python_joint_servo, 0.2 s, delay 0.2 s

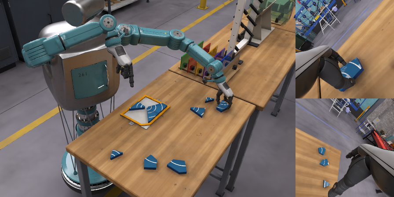R joints 127 10 -82 88 -97 96 -102, 485 16 372, 0 0 -100, 100 0 0, 72, tips 15 -12 123, 15 106 124, 6 44 75. L joints 74 71 -82 59 89 -36 2, 544 614 21, 0 0 -100, -97 -24 0, 28, tips 15 -17 124, 16 -77 125, 6 -44 69. Torso joints 301. Base. Camera 1354 -453 1028, -66 44 -61, 54 84 3
right.servo_j([2.220, 0.169, -1.432, 1.538, -1.700, 1.684, -1.787])
right.gripper.move(0.072)
right.move_thumb(0.015, -0.012, 0.123)
right.move_index(0.015, 0.106, 0.124)
right.move_middle(0.006, 0.044, 0.075)
left.servo_j([1.293, 1.237, -1.436, 1.028, 1.559, -0.637, 0.042])
left.gripper.move(0.028)
left.move_thumb(0.015, -0.017, 0.124)
left.move_index(0.016, -0.077, 0.125)
left.move_middle(0.006, -0.044, 0.069)
torso.move(0.301)
base.move(0.000, 0.000, 0.000)

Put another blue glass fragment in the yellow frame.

right.servo_j([2.220, 0.169, -1.432, 1.539, -1.700, 1.684, -1.787])
right.move_index(0.016, 0.106, 0.124)
right.move_middle(0.006, 0.044, 0.074)
left.servo_j([1.304, 1.243, -1.433, 1.039, 1.551, -0.650, 0.049])
left.gripper.move(0.014)
left.move_thumb(0.016, -0.031, 0.122)
left.move_index(0.017, -0.064, 0.123)
left.move_middle(0.006, -0.044, 0.065)
